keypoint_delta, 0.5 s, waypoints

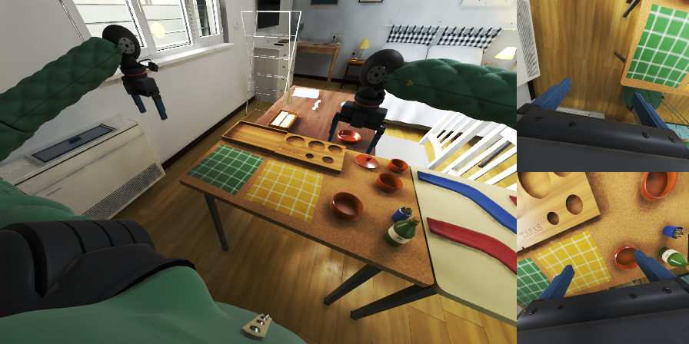R 297 321 470, 0 100 0, 82 0 -57, 110. L -398 287 622, 0 100 0, 88 0 -48, 110. Base. Camera 527, 0 69 72, 100 0 0

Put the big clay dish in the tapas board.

R511642381530500530471499468 L500500500499501501499501501 B500500500
